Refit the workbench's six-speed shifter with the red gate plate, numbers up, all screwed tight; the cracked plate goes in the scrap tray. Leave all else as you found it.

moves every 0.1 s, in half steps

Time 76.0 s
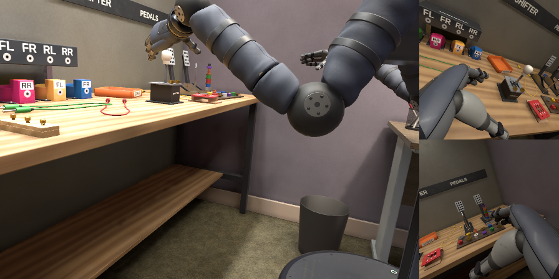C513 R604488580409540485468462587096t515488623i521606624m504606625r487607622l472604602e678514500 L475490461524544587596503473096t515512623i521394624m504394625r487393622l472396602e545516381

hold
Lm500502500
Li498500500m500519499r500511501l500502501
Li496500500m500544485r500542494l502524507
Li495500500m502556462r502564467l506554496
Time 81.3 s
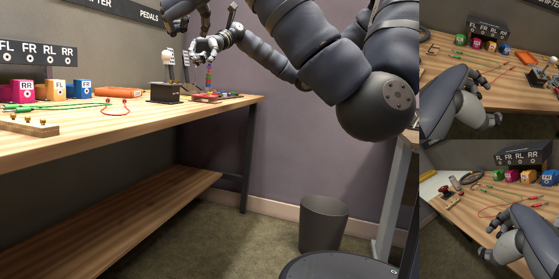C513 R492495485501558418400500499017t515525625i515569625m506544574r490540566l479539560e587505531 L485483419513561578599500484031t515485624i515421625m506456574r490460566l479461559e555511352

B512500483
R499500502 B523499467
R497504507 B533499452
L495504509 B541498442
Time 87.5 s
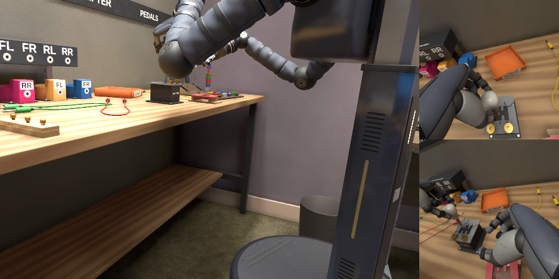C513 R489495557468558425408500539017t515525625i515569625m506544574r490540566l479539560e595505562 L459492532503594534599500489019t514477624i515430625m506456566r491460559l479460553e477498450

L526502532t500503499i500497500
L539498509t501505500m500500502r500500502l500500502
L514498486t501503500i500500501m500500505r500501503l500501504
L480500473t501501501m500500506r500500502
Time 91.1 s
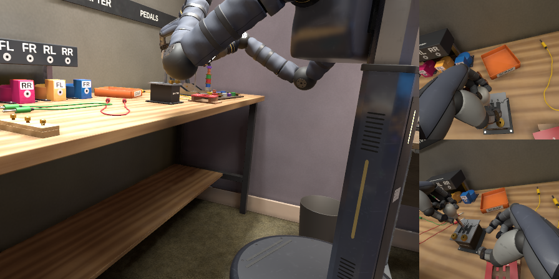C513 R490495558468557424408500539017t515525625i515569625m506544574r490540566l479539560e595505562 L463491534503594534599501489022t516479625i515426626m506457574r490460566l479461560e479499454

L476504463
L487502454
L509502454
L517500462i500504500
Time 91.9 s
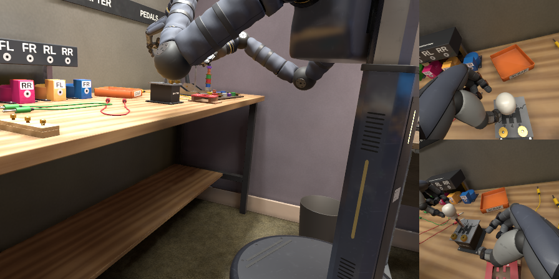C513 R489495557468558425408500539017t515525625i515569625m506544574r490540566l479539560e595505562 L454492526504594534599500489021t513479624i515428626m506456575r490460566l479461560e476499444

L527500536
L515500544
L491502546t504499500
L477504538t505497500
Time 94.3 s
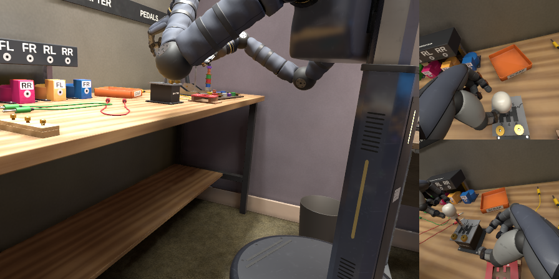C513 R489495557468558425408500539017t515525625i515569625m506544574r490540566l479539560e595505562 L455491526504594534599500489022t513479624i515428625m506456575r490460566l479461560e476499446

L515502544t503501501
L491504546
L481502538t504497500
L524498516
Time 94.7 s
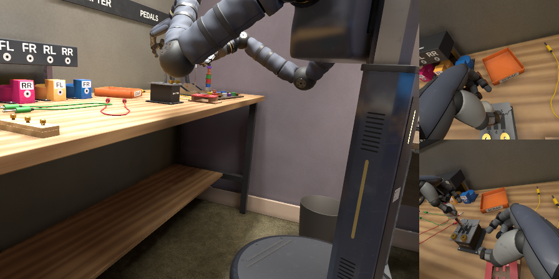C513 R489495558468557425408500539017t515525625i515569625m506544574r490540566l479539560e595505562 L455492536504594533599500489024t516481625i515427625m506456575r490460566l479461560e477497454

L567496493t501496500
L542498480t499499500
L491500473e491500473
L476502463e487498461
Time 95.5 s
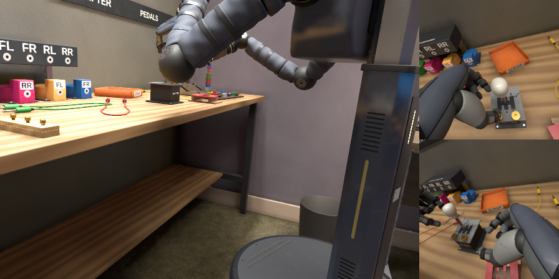C513 R489495557468557425408500539017t515525625i515569625m506544574r490540566l479539560e595505562 L462492523503594534599500489022t515479624i515427625m506456575r490460566l479461560e478501445

L431496506i500502500
L459498518i500500501
L510500525i500499500
L527500536t500501500
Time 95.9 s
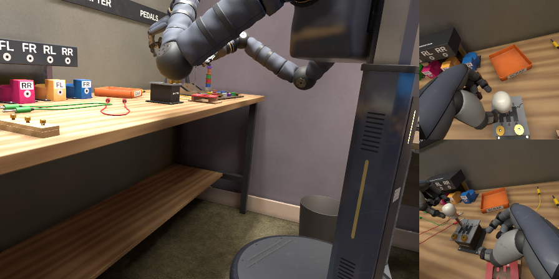C513 R489495557468558425408500539017t515525625i515569625m506544574r490540566l479539560e595505562 L456491527504594534599500489022t512479624i515427625m506457575r490460566l479461560e476499446

L514500546
L491504546t503499500
L479504537t504498500
L501500513t502497500
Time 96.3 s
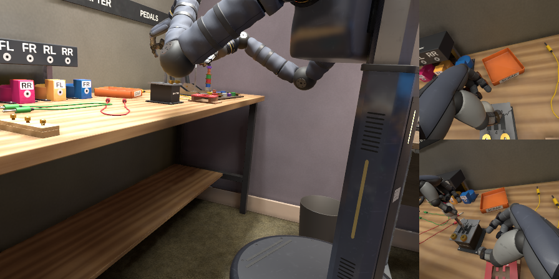C513 R489495558468557425408500539017t515525625i515569625m506544574r490540566l479539560e595505562 L455492536504594533599500489024t516481625i515427625m506456575r490460566l479461560e477497454

L531498493t501497500
L530498490t499499500
hold
hold
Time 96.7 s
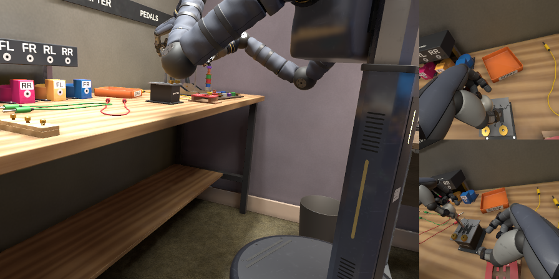C513 R489495558468557425408500539017t515525625i515569625m506544574r490540566l479539560e595505562 L459491535503594534599500489022t516479625i515427625m506456574r490460566l479461560e478498454

hold
hold
L501498481e492498482
L498494465
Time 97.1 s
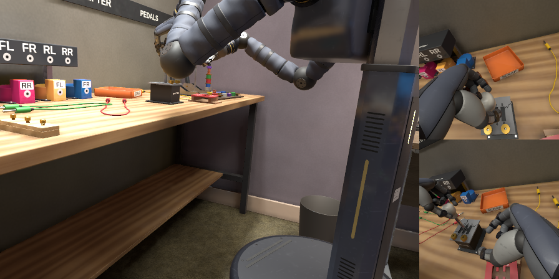C513 R489495558468557424408500539017t515525625i515569625m506544574r490540566l479539560e595505562 L459491532503594534599500489022t515479624i515427625m506456575r490460566l479461560e477498452

L496494473
hold
hold
hold
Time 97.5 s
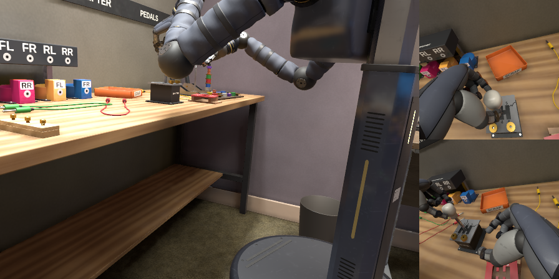C513 R489495558468557424408500539017t515525625i515569625m506544574r490540566l479539560e595505562 L459490530504594534599500489022t515479624i515427625m506456575r490460566l479461560e477498450

Lt499496500i500503500
Lt499495500i500504500
Lt500495500
Lt500499500i500499500
Lt501494498i501505499m500500499l500500499
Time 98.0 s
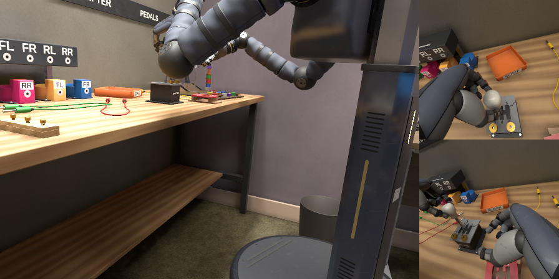C513 R489495558468557425408500539017t515525625i515569625m506544574r490540566l479539560e595505562 L459490530504594534599500489018t515476625i515429625m506456575r490460566l479461560e477498450

Lt501488497i502512498m500500497r500500497l501500497
Lt501484496i502516496
Lm500500497r500500497
Li501515496m500500497r500500497l501499497
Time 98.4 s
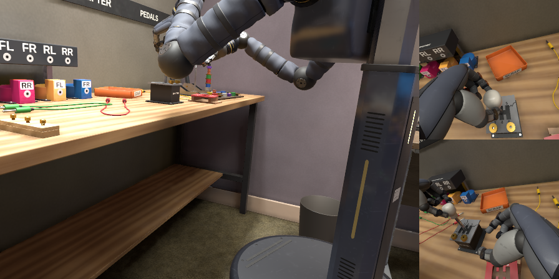C513 R489495558468557425408500539017t515525625i515569625m506544574r490540566l479539560e595505562 L459490530504594534599500489016t515475624i515430625m506456572r490460563l479461557e477498450

Lt502485496m500500497
Lm500500497r500500497
L500498500m500500497r500500497l500500498
L500496500
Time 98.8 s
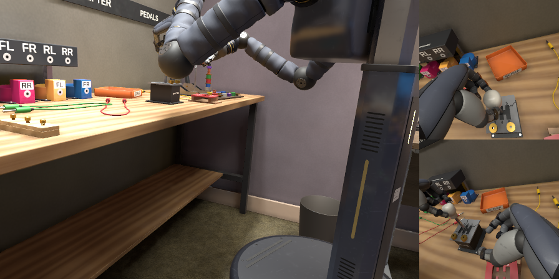C513 R489495558468557425408500539017t515525625i515569625m506544574r490540566l479539560e595505562 L459490530504594534599500489016t515475624i514430625m506456568r490460560l479460554e477498450

L500492500m500500497r500499497l500500498
L501492498
Lm500500497l500499499
L500498500
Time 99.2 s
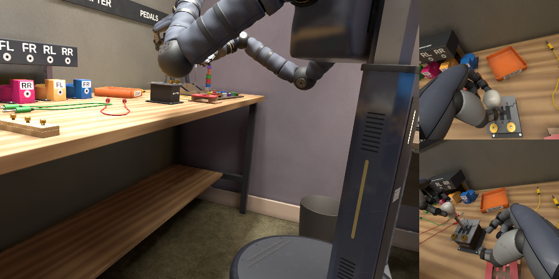C513 R489495558468557425408500539017t515525625i515569625m506544574r490540566l479539560e595505562 L459489530504594534599500489016t515475624i514430625m506456565r490459557l479460552e476498450

Lt501485497i503515497m500499498r499499499l500499499
hold
L500498500
L499488497t500485496r500498499l500499500
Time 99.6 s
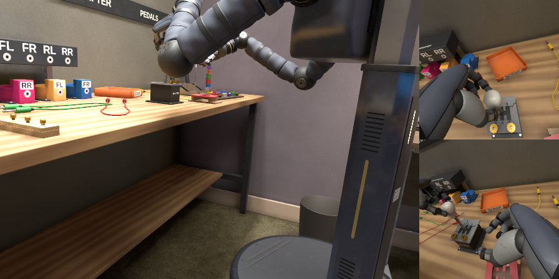C513 R489495558468557425408500539017t515525625i515569625m506544574r490540566l479539560e595505562 L458489530504594534599500489017t515475624i516430625m506455563r490459556l478459551e476497451

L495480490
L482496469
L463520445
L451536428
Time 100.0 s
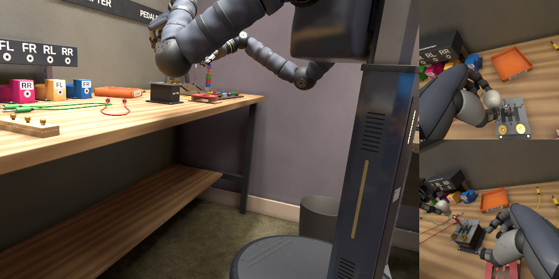C513 R489495558468557424408500539017t515525625i515569625m506544574r490540566l479539560e595505562 L456488525504594534599500489016t514474624i516430625m506455563r490457556l478458551e475498444

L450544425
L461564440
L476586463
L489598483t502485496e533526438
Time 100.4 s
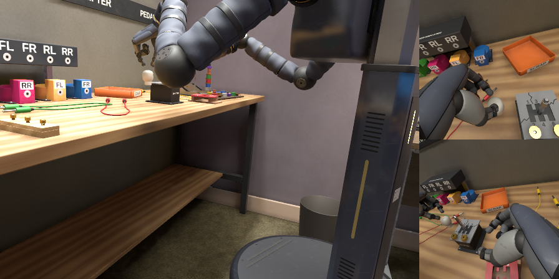C513 R489495558468557425408500539017t515525625i515569625m506544574r490540566l479539560e595505562 L446503510504594534599500489001t515464622i517441623m506455563r490457556l478458551e480503425

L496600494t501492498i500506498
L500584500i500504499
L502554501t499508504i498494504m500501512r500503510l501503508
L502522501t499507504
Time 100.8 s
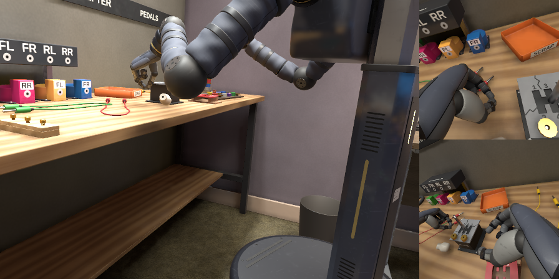C513 R489495558468557425408500539017t515525625i515569625m506544574r490540566l479539560e595505562 L445521509504594534599500489000t516459621i517445623m507456565r490458557l478459552e486508418

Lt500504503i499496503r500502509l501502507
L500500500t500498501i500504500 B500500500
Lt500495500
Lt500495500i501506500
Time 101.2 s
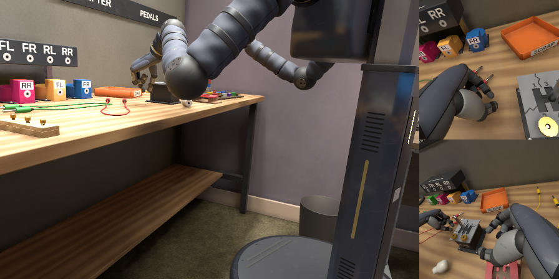C513 R489495558468557425408500539017t515525625i515569625m506544574r490540566l479539560e595505562 L445521509504594534599500489000t515463624i516442626m506456575r490460566l479461559e486508417

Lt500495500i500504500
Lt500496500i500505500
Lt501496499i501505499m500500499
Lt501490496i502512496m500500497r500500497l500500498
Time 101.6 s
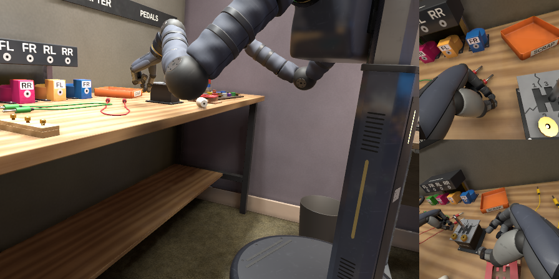C513 R489495558468557425408500539017t515525625i515569625m506544574r490540566l479539560e595505562 L445521509504594534599500489000t515459625i516447626m506456574r490460566l479461559e486508417

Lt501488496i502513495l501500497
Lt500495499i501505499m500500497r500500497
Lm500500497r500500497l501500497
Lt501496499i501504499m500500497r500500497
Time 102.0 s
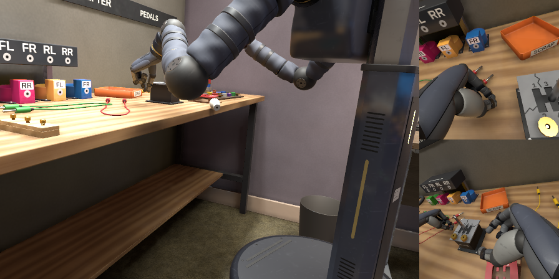C513 R489495558468557425408500539017t515525625i515569625m506544574r490540566l479539560e595505562 L445521509504594534599500489000t515458625i517447626m507456571r490460563l479461556e486508417

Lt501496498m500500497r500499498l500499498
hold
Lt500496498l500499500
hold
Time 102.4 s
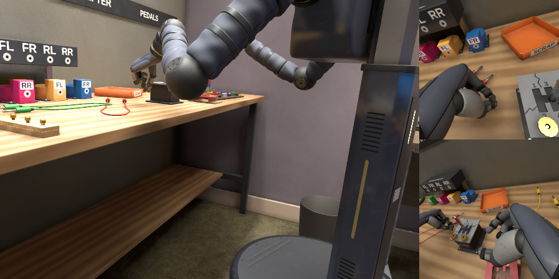C513 R489495558468557425408500539017t515525625i515569625m506544574r490540566l479539560e595505562 L445521509504594534599500489000t515459624i517448626m507456568r490459561l479460555e486508417

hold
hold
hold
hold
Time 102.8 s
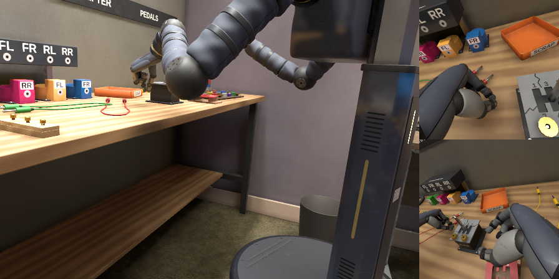C513 R489495558468557425408500539017t515525625i515569625m506544574r490540566l479539560e595505562 L445521509504594534599500489000t515459624i517448626m507456568r490459561l479460555e486508417

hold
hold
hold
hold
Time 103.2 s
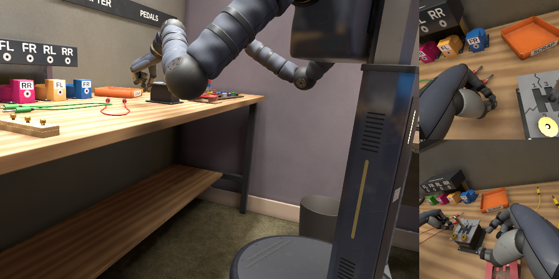C513 R489495558468557425408500539017t515525625i515569625m506544574r490540566l479539560e595505562 L445521509504594534599500489000t515459624i517448626m507456568r490459561l479460555e486508417

hold
hold
L502480488t500498499i500502499m500500501
L507462475t500508500i499492501m500500503r500500502l500500501
L515454461500506500500t500521500i498477501m500500505l501502503
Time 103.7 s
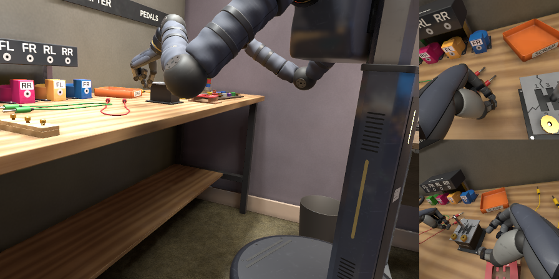C513 R489495558468557425408500539017t515525625i515569625m506544574r490540566l479539560e595505562 L446518508503594534599500489000t515459624i517448626m507456568r490459561l479460555e485507416

L522456453501512498500t500526500i499473500m500500505l500502503
L532470446501522498500t500520500i499480499m500500502r500500502l500501503
L539486442503530499500m500500502r500500502
L542494441503534497500t500503500
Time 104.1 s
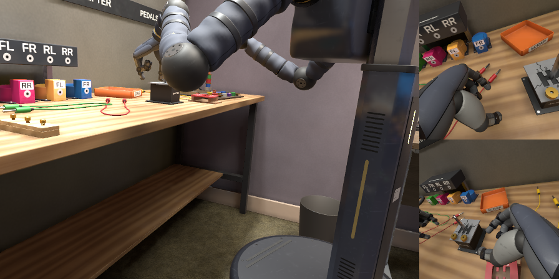C513 R489495558468557424408500539017t515525625i515569625m506544574r490540566l479539560e595505562 L453511495509594534596500474031t515485624i515421626m507456573r490459564l479461559e487502401

L544494442503534497500i500500499r500500502l500500501
L543494444503534497500i500501500
L543494444503534499500t500499500
L543494444503534499500
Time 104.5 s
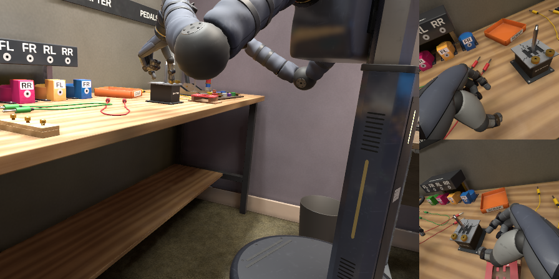C513 R489495558468557424408500539017t515525625i515569625m506544574r490540566l479539560e595505562 L463509483519593532586500449031t515485624i515421626m507456574r490459566l478461559e496495382

L544494442501534496500i500501500
L544494442501534496500
L543496444503534497500
L543496444503534497500
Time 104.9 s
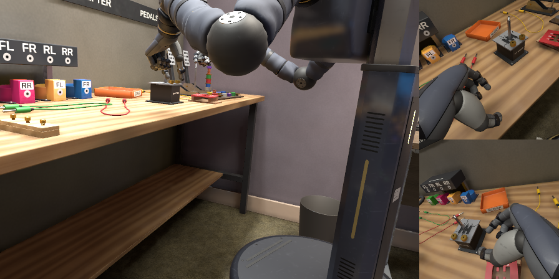C513 R489495558468557424408500539017t515525625i515569625m506544574r490540566l479539560e595505562 L474508470529591528570500429030t515485624i515422626m507456574r490459566l478461559e510492371

L542494446503532499500
L538496452501528498500
L529498464501522498500
L516498480501514498500
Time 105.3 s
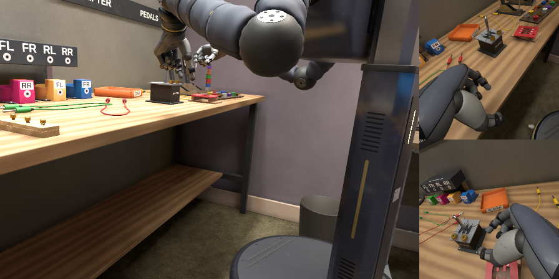C513 R489495558468557424408500539017t515525625i515569625m506544574r490540566l479539560e595505562 L482507460534591523556500417030t515485624i515422626m507456574r490459566l478461559e521492367

hold
hold
hold
B497500498
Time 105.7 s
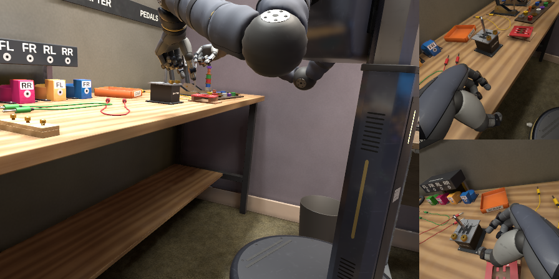C513 R489495558468557425408500539017t515525625i515569625m506544574r490540566l479539560e595505562 L483507459536591522552500415030t515485624i515422626m507456574r490459566l478461559e522492367

B490500490
L501500498 B479500479
R505496498 B468501467
L505498498 B458502456
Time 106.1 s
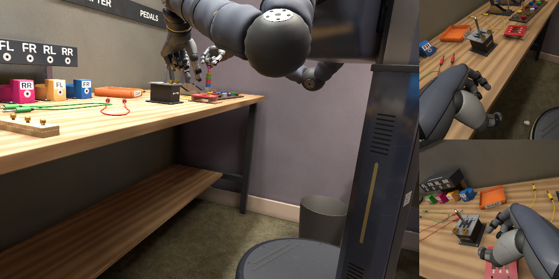C513 R500495556465557426410500543017t515525625i515569625m506544574r490540566l479539560e605505556 L488507458537591520548500412030t515485624i515422626m507456574r490459566l478461559e523492364

L504498500 B450503449
R503498499 B443503444
B439504441
L501498498 B436504438
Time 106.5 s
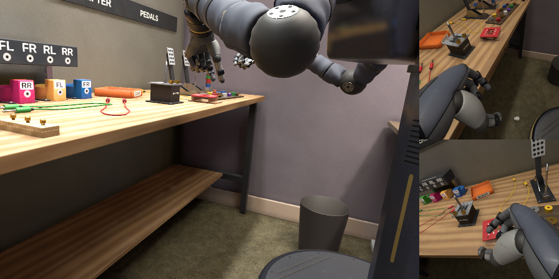C513 R533495551453557433418500557017t515525625i515569625m506544574r490540566l479539560e637505533 L505507456540591514533500406030t515485624i515422626m507456574r490459566l478461559e523492358

B435505438
R500500500 B436505440
B440504444
B445503451
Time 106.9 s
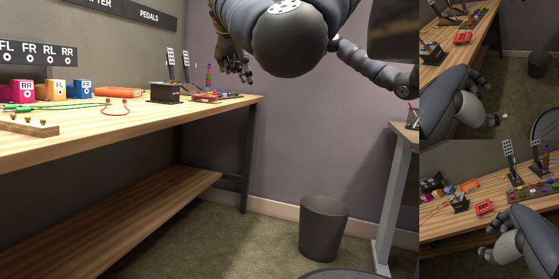C513 R569495538441557443430500572017t515525625i515569625m506544574r490540566l479539560e667505501 L524507450542591506514500401030t515485624i515422626m507456574r490459566l478461559e523492350

B451503456
R497502501 L497502501 B459503463
B470502473
R497502503 B481501485
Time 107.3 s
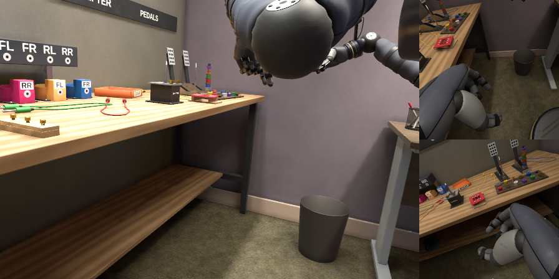C513 R591494526435557451440500580017t515525625i515569625m506544574r490540566l479539560e684505477 L535506443542591501502501400030t515485624i515422626m507456574r490459566l478461559e522492345

R494504504 L497502503 B491501495
hold
hold
hold
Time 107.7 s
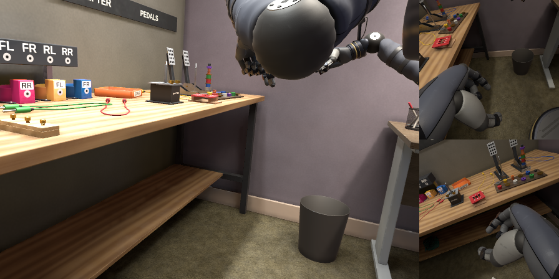C513 R591495524434557451440500580017t515525625i515569625m506544574r490540566l479539560e684505475 L535507442542591501502500400030t515485624i515422626m507456574r490459566l478461559e522492344

hold
hold
hold
L500500500
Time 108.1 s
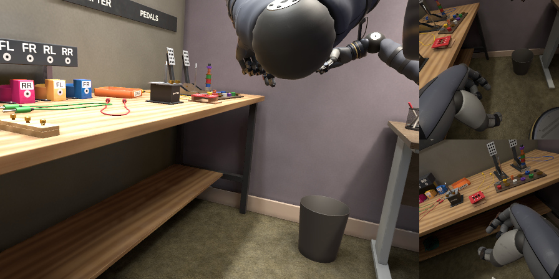C513 R592495524434557451440500580017t515525625i515569625m506544574r490540566l479539560e685505475 L536507442542591501501500400030t515485624i515422626m507456574r490459566l478461559e522492344

hold
hold
R502500473500508500500 L502520511500500506500 B500500500
R503500441500518500500 L503542525501500515500
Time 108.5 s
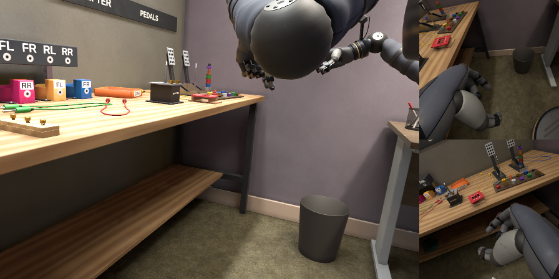C513 R592495522433557453442500582017t515525625i515569625m506544574r490540566l479539560e686506473 L536509443541591501501500400030t515485624i515422626m507456574r490459566l478461559e522492344

R503500413500526500500 L505560536500500523500
R503500396500532500500 L507574543500498528500
R504500390500534500500 L505580549501498530500
R503500392500532500500e496550411 L505582549500500532500
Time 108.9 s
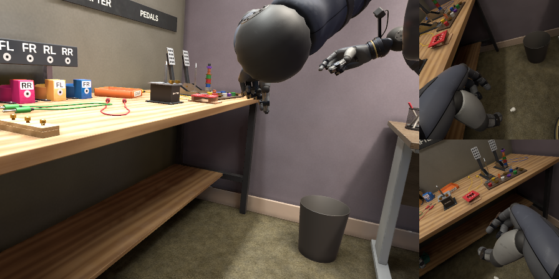C513 R593495499423558472466500594017t515525625i515569625m506544574r490540566l479539560e692517457 L536527454519598500502499400030t515485624i515422626m507456574r490459566l478461559e518494351

R504498412500526500500 L505584549500500532500e505540549
R503498437500518500500 L507584550501498530500
R501500468500510500500 L506584552501498530500
R499500491 L506586552500498532500
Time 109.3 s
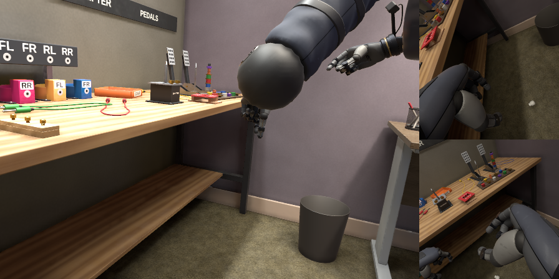C513 R594495487420558482478500598017t515525625i515569625m506544574r490540566l479539560e689523444 L536546465496600499503499400030t515485624i515422626m507456574r490459566l478461559e520504362

L507586550500500532500
L507584550501500530500
L507584550501498530500
L507586548500498532500
